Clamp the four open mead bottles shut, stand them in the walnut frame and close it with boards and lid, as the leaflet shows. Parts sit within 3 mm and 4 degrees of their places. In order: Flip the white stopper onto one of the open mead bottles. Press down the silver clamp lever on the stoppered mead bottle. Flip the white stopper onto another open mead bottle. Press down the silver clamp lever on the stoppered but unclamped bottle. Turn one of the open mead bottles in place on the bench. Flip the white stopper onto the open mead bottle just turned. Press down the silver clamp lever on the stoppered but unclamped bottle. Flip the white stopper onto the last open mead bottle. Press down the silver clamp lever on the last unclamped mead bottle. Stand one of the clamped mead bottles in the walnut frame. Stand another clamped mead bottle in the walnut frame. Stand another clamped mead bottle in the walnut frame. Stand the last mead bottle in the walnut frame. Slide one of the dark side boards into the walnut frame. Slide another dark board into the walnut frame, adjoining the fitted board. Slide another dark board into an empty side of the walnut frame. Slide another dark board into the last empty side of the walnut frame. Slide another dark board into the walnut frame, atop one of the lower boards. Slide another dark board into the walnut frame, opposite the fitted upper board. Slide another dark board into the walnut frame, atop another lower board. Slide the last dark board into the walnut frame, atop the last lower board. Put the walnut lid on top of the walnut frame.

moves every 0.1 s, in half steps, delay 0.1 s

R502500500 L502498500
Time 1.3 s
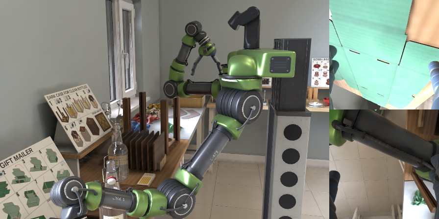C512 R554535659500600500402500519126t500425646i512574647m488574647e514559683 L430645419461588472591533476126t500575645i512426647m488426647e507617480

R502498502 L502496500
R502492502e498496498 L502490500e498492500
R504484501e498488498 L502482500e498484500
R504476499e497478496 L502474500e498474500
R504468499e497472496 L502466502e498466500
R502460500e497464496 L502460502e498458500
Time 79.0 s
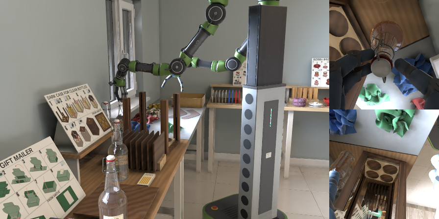C512 R513578823479591464598521494126t500425645i512574646m488574646e622534807 L426588760506600495432508573027t500523645i512479646m488480647e520532737

Lt500496500i500505500m500505500
Lt500496501i500499500m500500499
Lt500496501i500499500m500499500
Lt500495498i500506498m500506498
Lt500485492i500516494m500517494
L504496499t500475486i500525490m500525490
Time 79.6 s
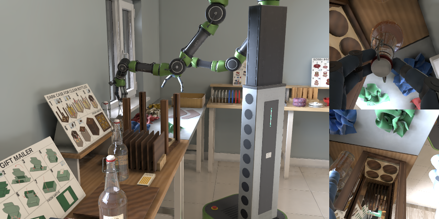C512 R513578823479591464598521494126t500425645i512574646m488574646e622534807 L426588760506600494432508573019t500518645i512481647m488481647e520532737

L504490499t500473485i500526489m500526489
L502484500
L502478500i500524489m500524489
L502468500
L502454500
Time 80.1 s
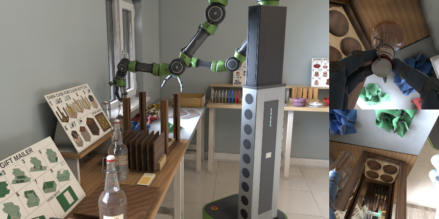C512 R513578823479591464598521494126t500425645i512574646m488574646e622535807 L426588760506600494432508573016t500517644i512484646m488484646e521532737

L504440499
L504426499
L504430499
L502448502
L504472501
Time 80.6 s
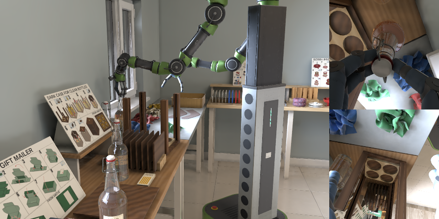C512 R513578823479591464598521494126t500425645i512574646m488574646e622535807 L425577760505600495432508573016t500517644i512484646m488484646e520532737

hold
L504486499
hold
hold
hold
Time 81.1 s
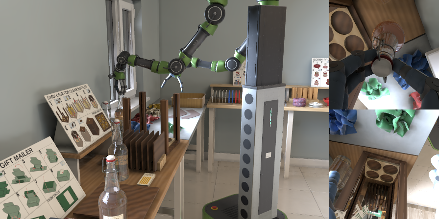C512 R513578823479591464598521494126t500425645i512574646m488574646e622535807 L425577760506600495432508573016t500517644i512484646m488484646e520532737

L509486496500498502500
L513486492500494502500
L520486486500490500500
L527486479500486500500
L536486473498486500500
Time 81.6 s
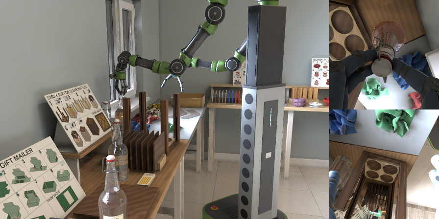C512 R513578823479591464598521494126t500425645i512574646m488574646e622535807 L427576759506600495430508571016t500517644i512484646m488484646e521533736

L547488469498484500500
L557486465500484500500
L565486464500484500500
L571486463500486500500
L577488464500490500500
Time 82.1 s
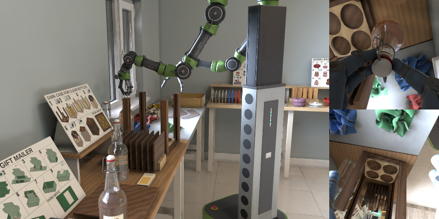C512 R513578823479591464598521494126t500425645i512574646m488574646e622535807 L436576753506600495422508562016t500517644i512484646m488484646e531539733

L580488468500494500500
L581488473
L581486477
L582486481
L582488483
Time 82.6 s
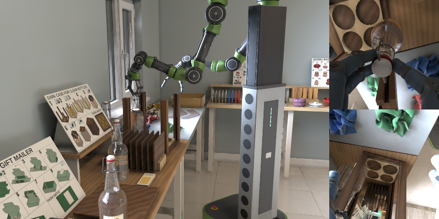C512 R513578823479591464598521494126t500425645i512574646m488574646e622535807 L455576746506600496419507559016t500517644i512484646m488484646e550547730

L583488485
L581488486
L581488486
L579488486
L579490486
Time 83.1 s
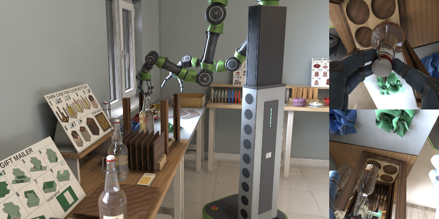C512 R513578823479591464598521494126t500425645i512574646m488574646e622535807 L472576742506600496419507559016t500517644i512484646m488484646e566550728

L574488485
L574488485
L568488484
L564490484
L556490486
